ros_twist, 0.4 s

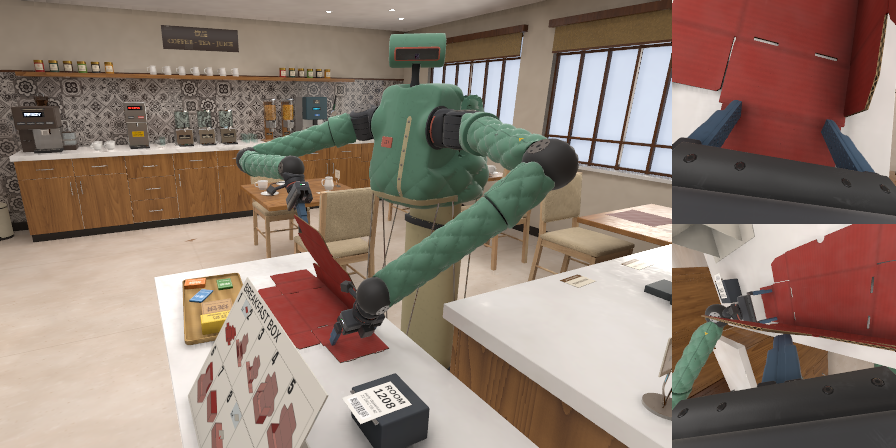R 627 48 1110, 23 65 -72, -11 -72 -69, 0. L 693 351 868, -14 -54 -83, -97 25 0, 100. Base. Camera 1375 1090 1499, -62 -73 -29, -76 65 0

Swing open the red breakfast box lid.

right_twist: {linear: {x: 0.191, y: -0.046, z: -0.128}, angular: {x: -0.34, y: -0.37, z: -0.06}}
right_gripper: {position: 0.000}
left_twist: {linear: {x: 0.000, y: 0.000, z: 0.000}, angular: {x: 0.00, y: 0.00, z: 0.00}}
left_gripper: {position: 0.100}
cmd_vel: {linear: {x: 0.000, y: 0.000}, angular: {z: 0.000}}
